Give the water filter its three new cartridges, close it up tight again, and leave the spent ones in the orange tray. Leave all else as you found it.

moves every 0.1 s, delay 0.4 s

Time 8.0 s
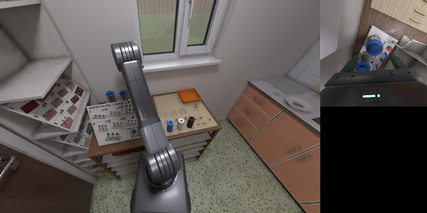C546 R445637443500600500563500422094e466541360

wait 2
R503508499
R504518499
R504528499
R503534499
R502536499
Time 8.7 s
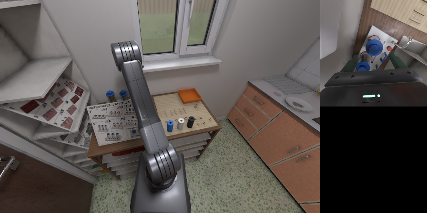C546 R445637443500600500563500422094e467541361

R501532499
R501524499
R501516498
R501507498
R501501499
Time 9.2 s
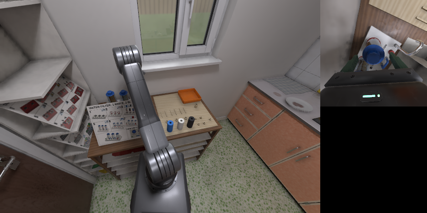C546 R446654443500600499563500422094e465548366

hold
R501499499500501500460
R501499499500501500460
R501499499501500500460
hold
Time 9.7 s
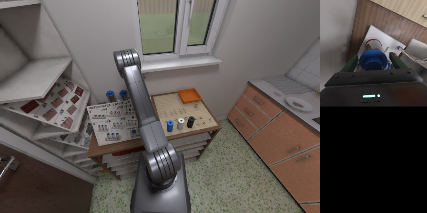C546 R446660443500600500563500422094e464550367

R500498499500500500500
R500499499500500500460
R501499499500500500490
R501499499500500500490
R501499499500492500490
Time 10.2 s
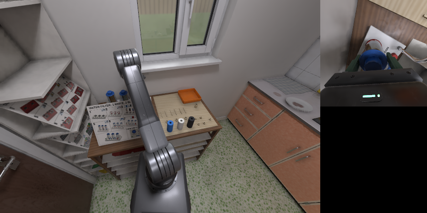C546 R446660443500600500563500422070e464550367

R501498499500478500500
R501498499500464500500
R501498499500454500500
R501498499500450500500
R501498499500449500500
R501498499500449500500
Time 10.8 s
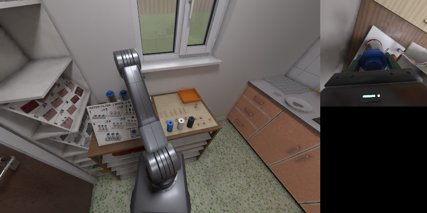C546 R446660443500600500573500432070e464550367

R501498499500450500500
R501498499500450500500
R501498499500449500500
R501498499500449500500
R502498499500450500500
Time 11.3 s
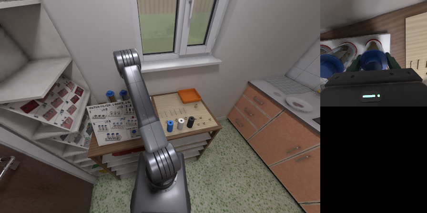C546 R446660443500600500597500526070e464550367

R502499499500450500500
R502499499500449500500
R502499499500449500500
R502499499500450500500
R502499499500455500500
